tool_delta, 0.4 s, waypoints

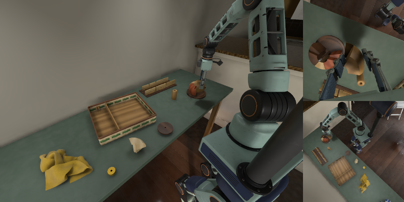R 347 479 843, 1 100 0, -22 0 -98, 53. Base. Camera 643, -1 60 80, 100 1 0

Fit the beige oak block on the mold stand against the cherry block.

R500500500500500500497 B512458501
